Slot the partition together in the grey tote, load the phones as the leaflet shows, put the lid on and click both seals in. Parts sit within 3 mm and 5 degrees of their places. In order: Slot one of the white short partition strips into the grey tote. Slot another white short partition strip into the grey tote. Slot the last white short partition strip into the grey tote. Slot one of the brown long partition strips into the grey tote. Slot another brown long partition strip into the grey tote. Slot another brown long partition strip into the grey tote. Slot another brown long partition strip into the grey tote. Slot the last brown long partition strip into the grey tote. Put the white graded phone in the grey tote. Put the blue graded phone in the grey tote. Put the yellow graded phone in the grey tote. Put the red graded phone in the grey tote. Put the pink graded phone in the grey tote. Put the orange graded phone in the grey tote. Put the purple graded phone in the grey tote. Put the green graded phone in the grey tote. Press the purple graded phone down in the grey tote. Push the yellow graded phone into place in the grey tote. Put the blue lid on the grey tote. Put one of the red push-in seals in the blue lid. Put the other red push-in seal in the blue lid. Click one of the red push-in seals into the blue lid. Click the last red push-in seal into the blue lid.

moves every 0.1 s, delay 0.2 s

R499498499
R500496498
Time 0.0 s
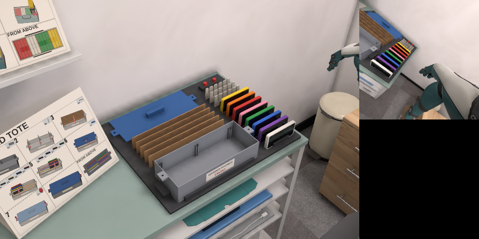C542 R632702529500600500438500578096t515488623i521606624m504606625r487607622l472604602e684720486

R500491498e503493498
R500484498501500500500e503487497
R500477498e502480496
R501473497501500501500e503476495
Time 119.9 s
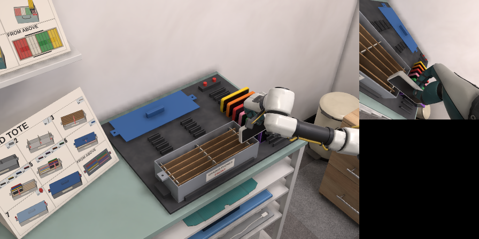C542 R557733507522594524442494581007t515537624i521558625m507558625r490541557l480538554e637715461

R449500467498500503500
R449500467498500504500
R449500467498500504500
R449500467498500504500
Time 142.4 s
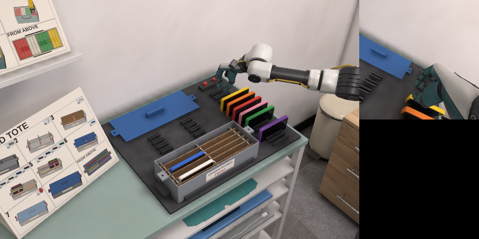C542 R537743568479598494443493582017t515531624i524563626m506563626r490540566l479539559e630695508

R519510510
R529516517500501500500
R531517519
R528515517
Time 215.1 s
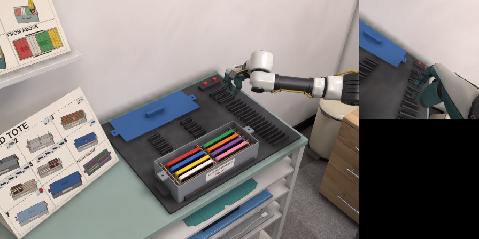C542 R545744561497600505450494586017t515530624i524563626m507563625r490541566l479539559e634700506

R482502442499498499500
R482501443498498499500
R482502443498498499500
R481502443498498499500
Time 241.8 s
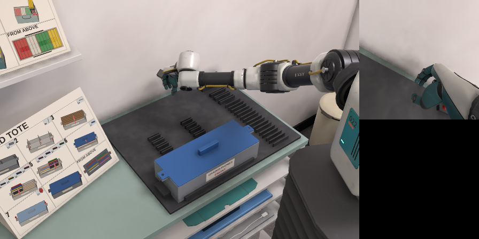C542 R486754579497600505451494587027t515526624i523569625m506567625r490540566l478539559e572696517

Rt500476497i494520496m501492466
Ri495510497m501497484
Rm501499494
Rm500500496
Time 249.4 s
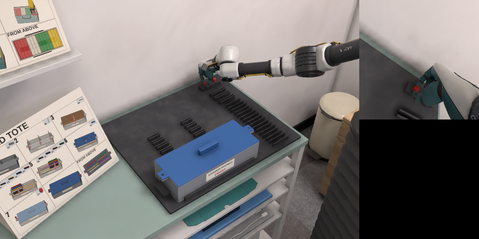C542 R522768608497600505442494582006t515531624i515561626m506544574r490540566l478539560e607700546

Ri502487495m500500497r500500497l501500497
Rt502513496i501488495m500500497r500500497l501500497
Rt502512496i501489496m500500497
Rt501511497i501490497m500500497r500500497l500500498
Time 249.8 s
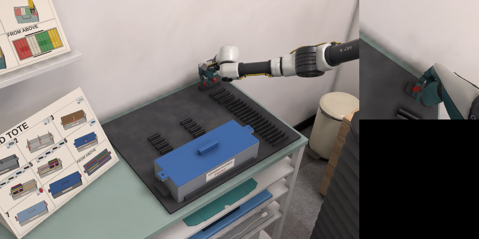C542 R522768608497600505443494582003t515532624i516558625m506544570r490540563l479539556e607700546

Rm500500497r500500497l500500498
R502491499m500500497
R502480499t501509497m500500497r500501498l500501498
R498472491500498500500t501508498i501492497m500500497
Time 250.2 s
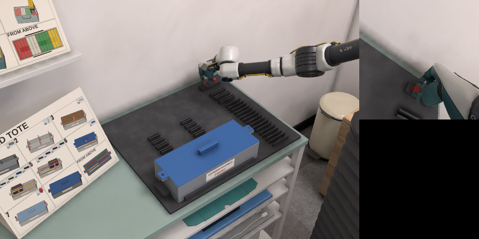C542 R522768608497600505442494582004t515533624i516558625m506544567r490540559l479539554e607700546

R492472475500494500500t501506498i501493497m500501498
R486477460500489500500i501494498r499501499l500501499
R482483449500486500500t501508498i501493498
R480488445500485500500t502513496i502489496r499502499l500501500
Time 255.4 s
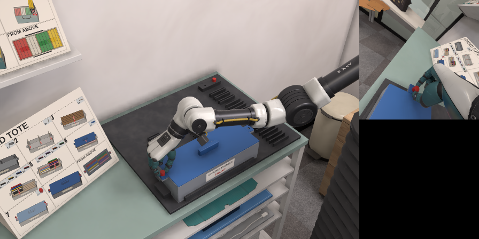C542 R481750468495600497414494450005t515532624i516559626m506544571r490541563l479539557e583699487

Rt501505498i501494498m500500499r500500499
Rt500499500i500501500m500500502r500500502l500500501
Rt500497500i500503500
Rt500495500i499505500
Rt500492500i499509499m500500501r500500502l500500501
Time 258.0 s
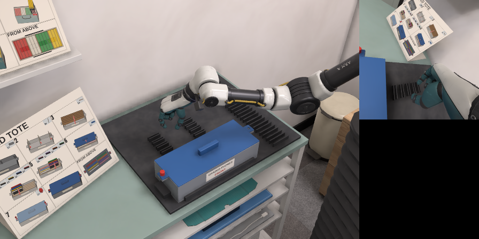C542 R489745518494600500401494508015t515526625i515568625m506544574r490540566l479539559e595710511

R527504556500515500500
R527504556500515500500
R528504556500515500500
R527504555500514500500
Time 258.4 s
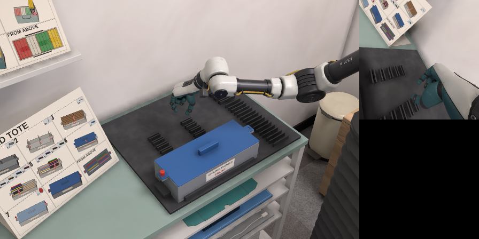C542 R498747540494600501404494529015t515526625i515568625m506544574r490540566l479539559e604711527

R527504556501514500500
R527504556501515500500
R528504555500515500500
R528504555500515500500
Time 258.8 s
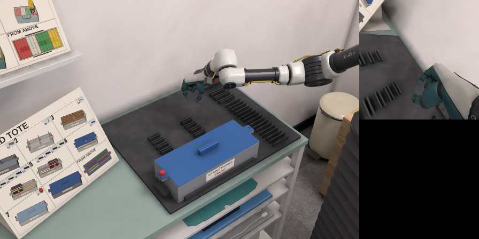C542 R509749562494600503412494546015t515526625i515568625m506544574r490540566l479539559e613707542

R527504556500514500500
R527504556500515500500
R527504555500515500500
R527504556501515500500
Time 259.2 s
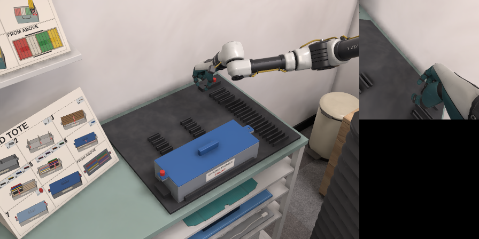C542 R519752584495600503422494563015t515526625i515568625m506544574r490540566l479539559e621700555

R526506554501514500500
R525510550501513499500
R520516539500511499500
R512521524500507500500
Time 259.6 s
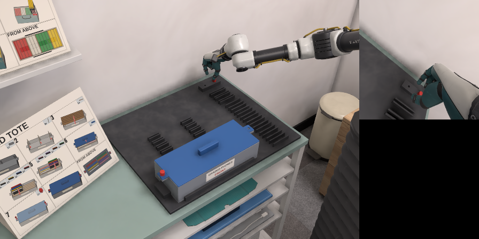C542 R529755605495600504436494576015t515526625i515568625m506544574r490540566l479539559e624693562

R506519510
R503511501501501500500
hold
hold
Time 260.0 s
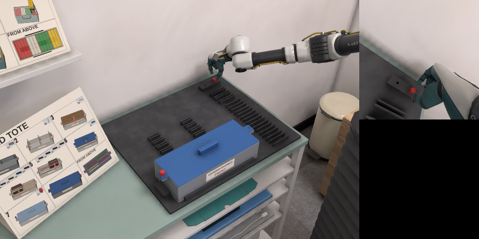C542 R533762615496600504442494581015t515526625i515568625m506544574r490540566l479539559e621695559

hold
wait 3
R500498498
hold
hold
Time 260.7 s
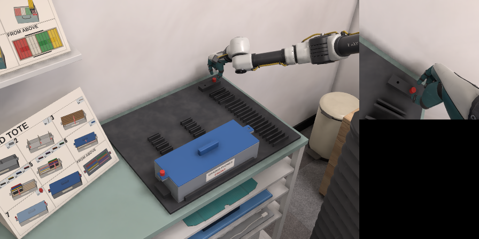C542 R533763615496600505443494582015t515526625i515568625m506544574r490540566l479539559e621696558

hold
R501502499
R501507500
R501511499
R501510499
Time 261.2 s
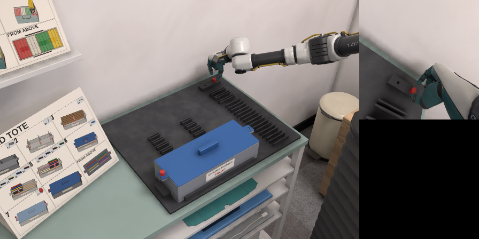C542 R533763614496600505442494582015t515526625i515568625m506544574r490540566l479539559e621696557

R501506498
hold
hold
hold
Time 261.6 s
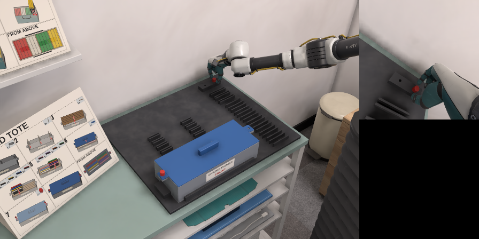C542 R533767615496600505443494582015t515526625i515568625m506544574r490540566l479539559e618699554

Rt500505500i500496500
hold
Rt500505500i500496500
Rt499504500i500496500
Ri500496500
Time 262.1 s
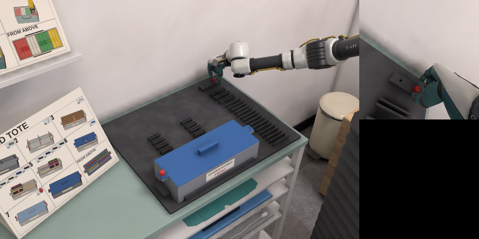C542 R533768615496600505442494582010t515529625i515565625m506544574r490540566l479539559e618699554

Rt501510497i502490497m500500499r500500499
Rt503523491i504478491m500500497r500500497l500500498
Rt503527488i504475489
Rt503527489i504476489m500500497r500500497l501500497
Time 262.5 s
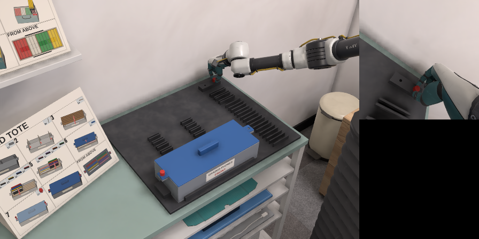C542 R533768615496600505442494582004t515533625i516561625m506544574r490540566l479539559e618699554

Rt503527488i503474488m500500497r500500497
Rt507525489m500500497r500500497l501501498
Rt509523490i502476489m500500497r500500497l500500498
Rt509521492i502478491m500500497r500500497l500500498
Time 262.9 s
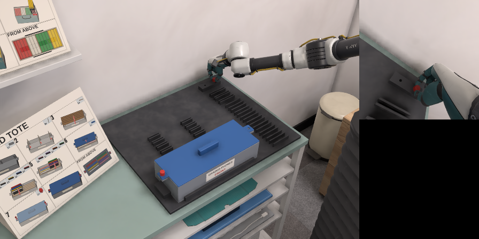C542 R533768615496600505442494582000t511537623i519560625m507544570r490540562l479539556e618699554

Rt508520492i503481492m500500497l500500498
R501496499t505518493i502483493m500500497r500501498l500501498
R501485498t506516494i498484493m500500497l500501498
R502474496t506516495i501485495m500501498r499501499
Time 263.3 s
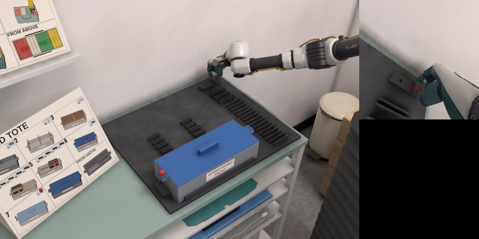C542 R533768615496600505443494582001t514536624i521560625m507544566r491540559l479540554e618699554

R505470482500499500500t504517494i503484494r499501499l500501499
R509475465500497500500t501520492i503482493l500501499
R513483449500496499500t500518493r500501499
R516488441500496499500i503482493r500501499
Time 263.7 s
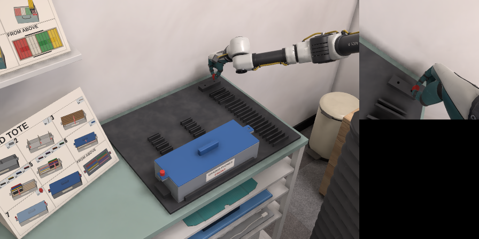C542 R533760613496600505442493581002t518535624i516560625m507545563r490541557l479541552e624695560

R517491437499496500500t500519493i503481493r500502499
R516492437499495500500
R516492438499495499500
R515492438499495499500
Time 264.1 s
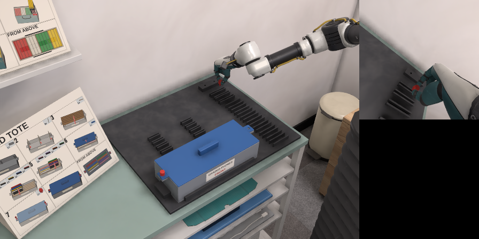C542 R539756592496600506438493578002t518536624i516560625m507545563r490542556l478542551e635685569

R515491438499495500500t499517494i503482493
R515491438499495500500
R516489438500495499500
R515487438500495499500
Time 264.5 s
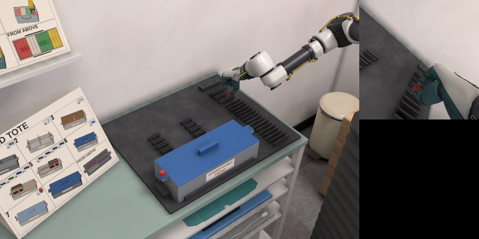C542 R545753569496600505433493574002t518535624i516560625m507545563r490543556l478542551e640685570

R514485439500495500500t500516494i503483494
R514484440500495500500i503484494
R514482441500495500500
R514483442500495499500
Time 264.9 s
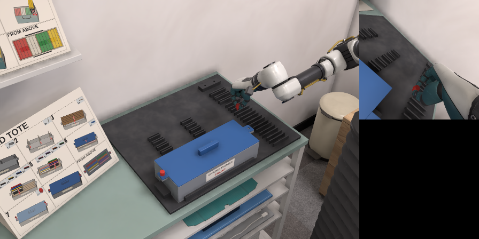C542 R551748546495600505429493570003t516535624i516560625m507545563r490543556l478542551e646704557

R510493455500496499500
R507505469500497499500
R503509485500498500500
hold
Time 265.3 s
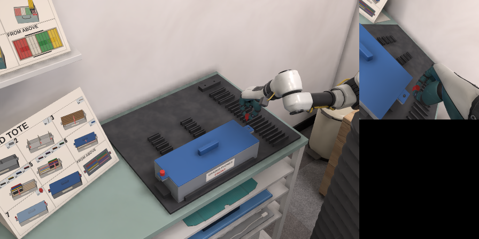C542 R556743525495600504424494565003t516535624i516561625m507545563r490543556l478542551e650723528

hold
hold
Ri503483493
hold
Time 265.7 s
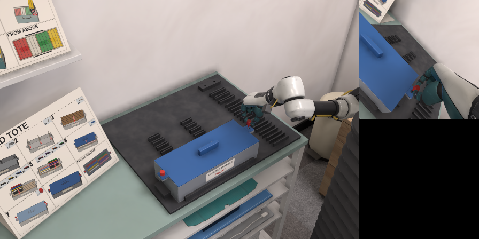C542 R557745522495600504423493564003t516535624i516561625m507545563r490543556l478542551e652726521

hold
R499500499t502520492i502480492
R499500499t503523491i503478491
Ri503478490
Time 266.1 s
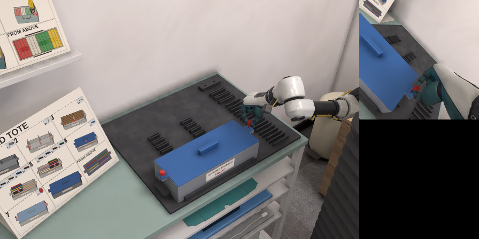C542 R557745521495600504423494564003t515535624i517560625m507545563r490543556l478542551e652726521

hold
Rt509519493i491482491
Rt509519492
Rt509510496i489490496m500500499
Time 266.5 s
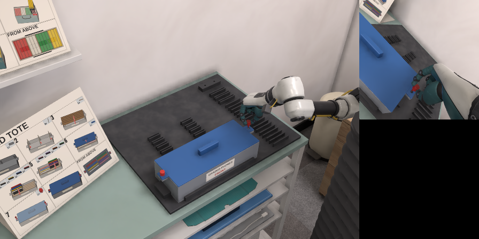C542 R557745522495600504423494564000t508542621i530554623m507545563r490543556l478542551e652726521

R501500499500500501500
R501500499500500502500t506501500i495495498
R501500499501500502500t505483507i498512505m500499512r500497510l501498508
R501500499501500502500t506484506i497513505
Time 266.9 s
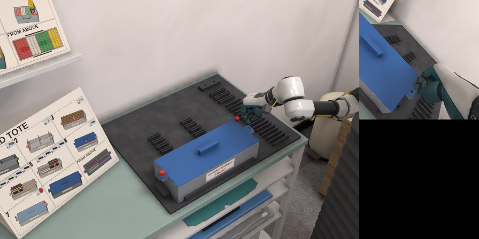C542 R557746522495600504423493564000t510550618i519548621m507545562r490543556l478542551e652726521

hold
Rr500500502
Rr500500501
R499499500501499500500
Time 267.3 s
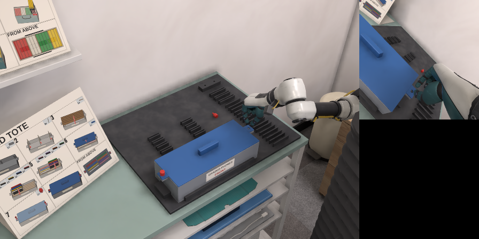C542 R557746522492600505424491564001t514536624i516559625m507544574r490540565l479539559e654726521

R495500503503496500500
R490501507506493500500
R486501510508491500500
R484502512510490500500
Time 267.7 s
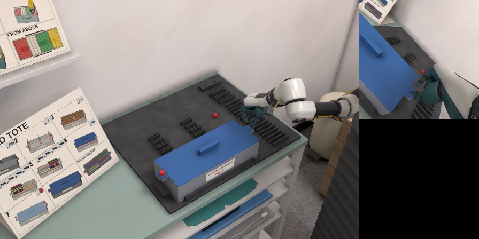C542 R556746523492599507422489561003t515534624i516560626m507544574r490540566l479540559e654725522

R483502513510489500500
R484502513510489499500
R485502513510488499500
R486503513510488499500
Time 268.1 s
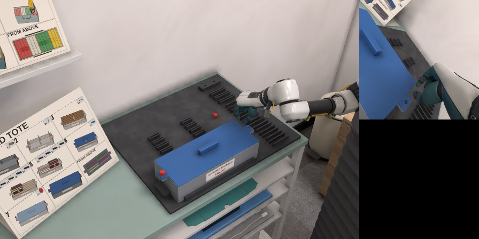C542 R549748529491598519413483546003t515534624i516560626m507544574r490540566l479540559e651723529

R487504513510488500500
R487503513509489500500
R487503512509489499500
R487504512509488499500
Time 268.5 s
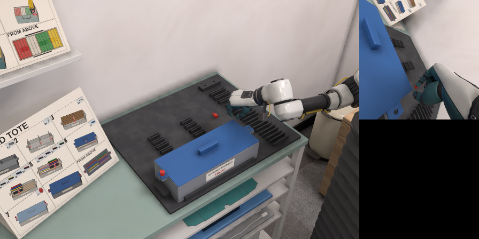C542 R544749534488595529408479532003t515534624i516560626m507544574r490540566l479540559e649721533

R488504512510488499500
R490504512509488499500
R491503510508490499500
R493502508506493499500
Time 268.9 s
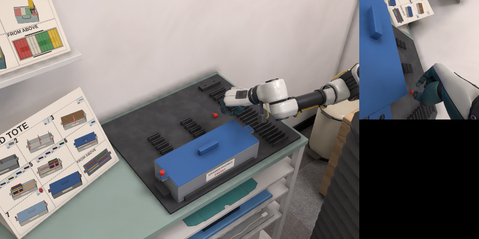C542 R540751540485591539404478514003t515534624i516560626m507544574r490540566l479540559e648718538

R496501504503496499500
R499499501501498500500
hold
hold
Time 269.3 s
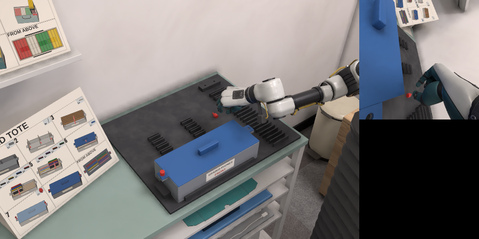C542 R537752543482588543402478504003t515534624i516560626m507544574r490540566l479540559e647716541

R500499499501500500500
R497501503503497499500
R495503506505493499500
R493505510507490499500
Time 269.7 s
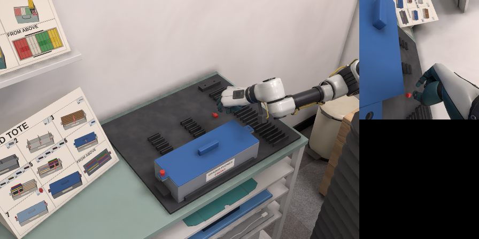C542 R537752543482588544403478504003t515534624i516560626m507544574r490540566l479540559e647716542

R493506511508488498500
R493506512509488498500
R494506512509488498500
R495506512508488499500
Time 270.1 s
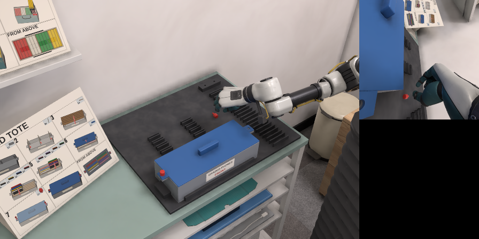C542 R534754547478584549403481489003t515534624i516560626m507544574r490540566l479540559e647714545

R496507512508487499500
R496507512508487498500
R497508512508487498500
R498507511507487498500
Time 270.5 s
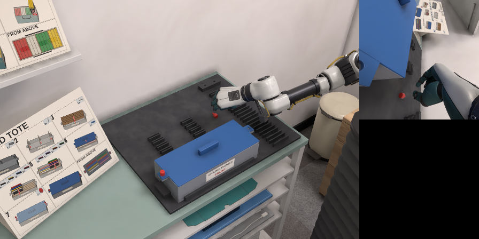C542 R532757552471579554406485471003t515534624i516560626m507544574r490540566l479540559e646711549

R499507511507487499500
R500505510507488499500
R500505509507488499500
R500503507506490499500
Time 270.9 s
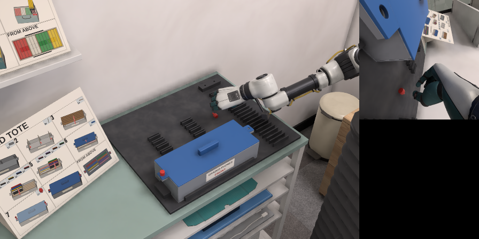C542 R531760557463574556412491454003t515534624i516560626m507544574r490540566l479540559e646707553

R500502506504492499500
R500500503502495499500
hold
hold
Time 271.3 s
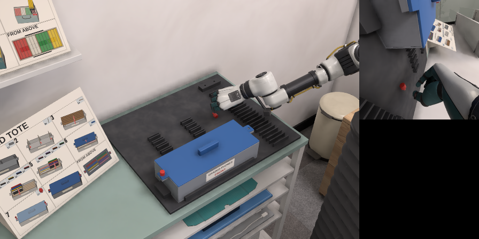C542 R531762560457571556418495443003t515534624i516560626m507544574r490540566l479540559e646704556

hold
R500503499t500493500i499507499
R500507499
R500509499t500494500
R500507499i500503500
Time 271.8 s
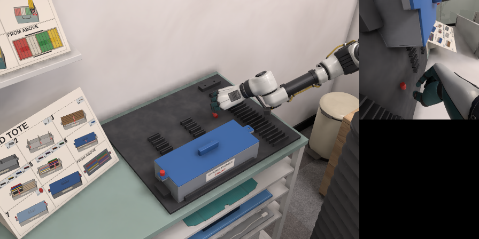C542 R531763561457571555419496442008t515531624i515563625m507544574r490540566l479540559e646705555

R500504499
hold
hold
hold
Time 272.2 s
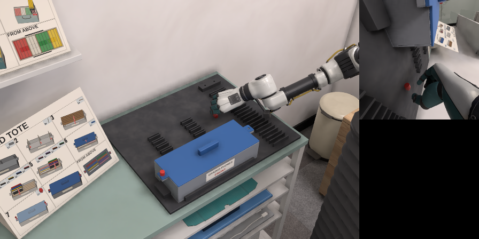C542 R531765560456571555419496442014t515527624i515567625m507544574r490540566l479540559e646707554

hold
hold
R500498500
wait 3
R501503497501500500500
R502508496
R502511496
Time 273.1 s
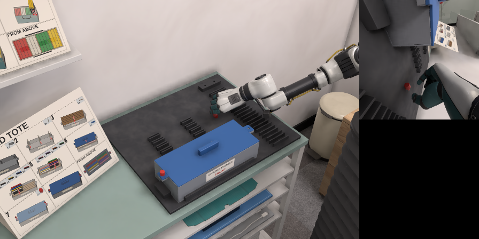C542 R531765561456571555419496442014t515527624i515567625m507544574r490540566l479540559e646706554

R502511497
R501511498
R500510499
R499505499
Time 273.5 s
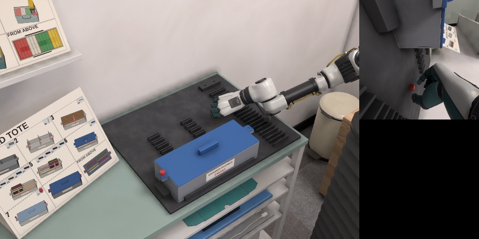C542 R532769560456570556419496442014t515527624i515567625m507544574r490540566l479540559e646709551

R500501499
hold
hold
hold
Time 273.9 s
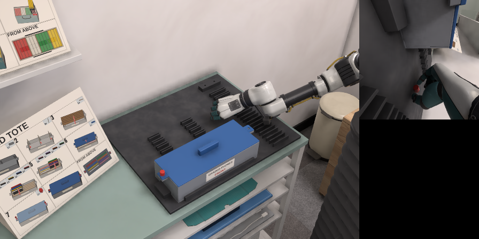C542 R532772560456571556419496442014t515527624i515567625m507544574r490540566l479540559e646711549

R500499499500500501500
hold
hold
R500498499
hold
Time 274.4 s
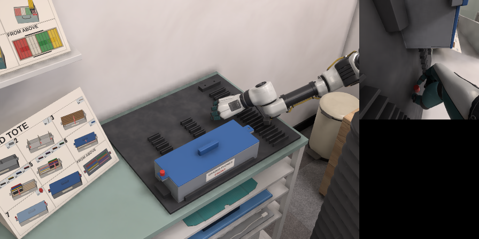C542 R532772560456570556419495442014t515527624i515567625m507544574r490540566l479540559e646711549

hold
Rt500505500i500497500
hold
Rt500505500
Rt500504500i500497500
hold
